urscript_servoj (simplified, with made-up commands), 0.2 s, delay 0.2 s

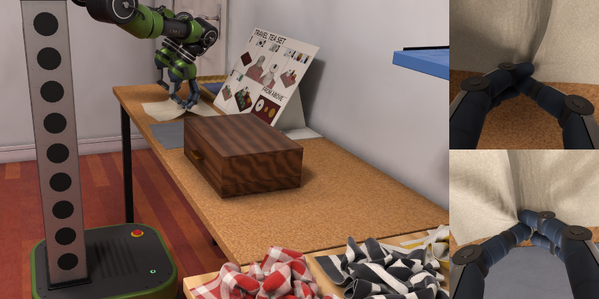R joints -28 -13 92 19 -109 27, 279 -74 822, 8 7 -99, 100 1 8, 0, tips 0 -2 143, 12 4 148, -12 13 142. L joints -21 -14 94 16 -111 21, 284 107 822, 8 -7 -99, -100 -1 -8, 0, tips 0 -2 140, 12 1 145, -12 -10 142. Torso joints 781. Base. Camera -164 -1586 1263, 34 87 -35, 94 -35 3
right: servoj([-0.4831, -0.2234, 1.6102, 0.3374, -1.9076, 0.4768])
right: rq_move(255)
right: set_thumb([0.000, -0.002, 0.143])
right: set_index([0.012, 0.004, 0.148])
right: set_middle([-0.012, 0.013, 0.142])
left: servoj([-0.3679, -0.2490, 1.6319, 0.2823, -1.9333, 0.3748])
left: rq_move(255)
left: set_thumb([0.000, -0.002, 0.140])
left: set_index([0.012, 0.001, 0.145])
left: set_middle([-0.012, -0.010, 0.142])
set_torso([0.781])
set_base([0.000, 0.000, 0.0000])

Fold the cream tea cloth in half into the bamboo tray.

right: servoj([-0.4886, -0.2415, 1.6473, 0.3327, -1.9033, 0.4823])
right: set_thumb([0.000, 0.018, 0.130])
right: set_index([0.012, -0.021, 0.134])
right: set_middle([-0.012, 0.007, 0.140])
left: servoj([-0.3749, -0.2666, 1.6698, 0.2761, -1.9327, 0.3842])
left: set_thumb([0.000, -0.017, 0.131])
left: set_index([0.012, 0.019, 0.134])
left: set_middle([-0.012, -0.005, 0.140])
